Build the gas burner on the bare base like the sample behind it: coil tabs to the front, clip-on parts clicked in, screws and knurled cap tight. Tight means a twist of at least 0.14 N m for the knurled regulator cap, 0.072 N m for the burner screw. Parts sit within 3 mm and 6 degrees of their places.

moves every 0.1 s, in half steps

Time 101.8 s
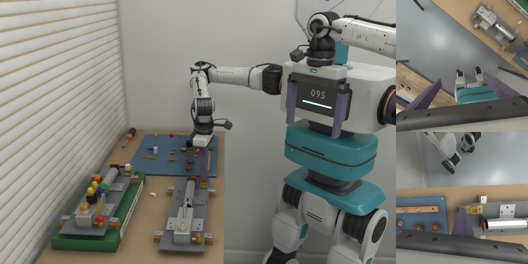C522 R504660539500600500486500401000e502581613 L575589474500600500435500576128e627535421

R500502500500384500500
R500500500500384500500e498494500
R500500500500384500500
R500500500500384500500
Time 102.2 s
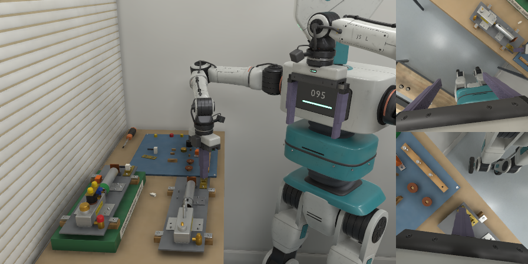C522 R504661539500600500567500425000e501580613 L575589474500600500435500576128e627536421

R500500500500394500500
R500502500498410500500
R500510500498450500500
R500518500500494500500
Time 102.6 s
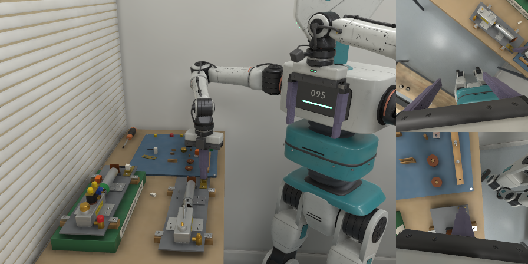C522 R504661539500600500595500468000e502581613 L575589474500600500435500576128e627535421

R500516500500536500500
R500516500500566498500
R500516500500586498500e497500495
R500516500500598500500e497496495
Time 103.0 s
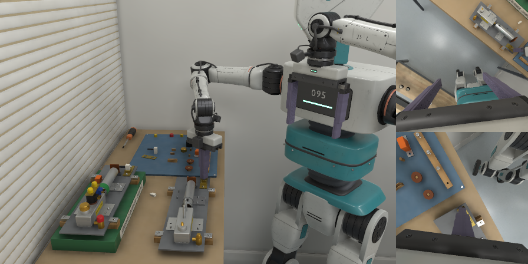C522 R504661539500600500568500426000e502581613 L575589474500600500435500576128e627535421

R500516500500602500500
R500516500500602498500
R500516500500602498500
R498516500500602500500
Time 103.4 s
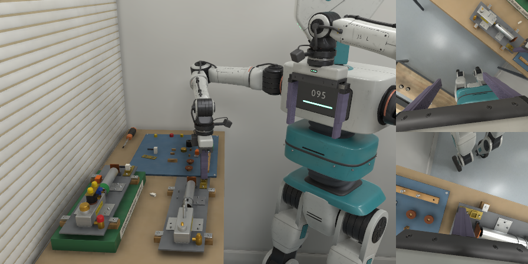C522 R504661539500600500500500400000e501581613 L575589474500600500435500576128e627536421

R498516500500602500500
R498516501500602500500
R498516501500594500500
R498516501500580500500
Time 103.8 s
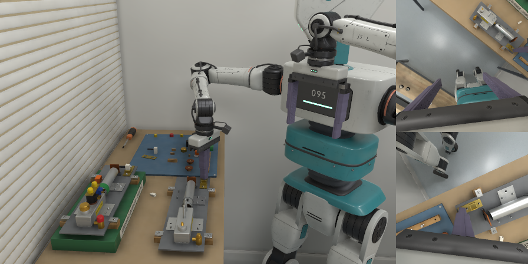C522 R504661539500600500436500423000e502582613 L576589474500600500435500576128e627536421

R498516501500548500500
hold
R500518502500506498500
hold
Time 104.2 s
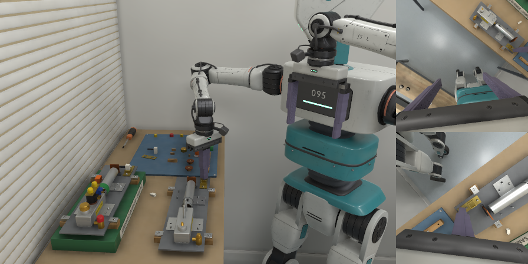C522 R504661539500600500426500433000e502582613 L576589474500600500435500576128e627536421

hold
R500506502500502500515
R498496501500498500500
R493494504500476500500
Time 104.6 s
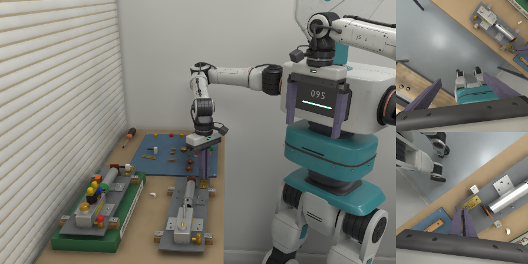C522 R503661539500600500428500431014e502582613 L575589474500600500435500576128e627536421

R492494506500456500500e502490507
R495498505500468500500
R496500501500488500500
hold
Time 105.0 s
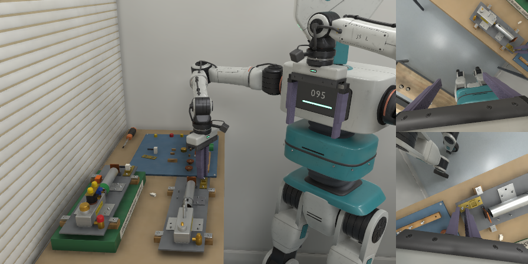C522 R502660540500600500442500418015e502581614 L575589474500600500435500576128e627535421

hold
R502506500
R502512500
R500516500
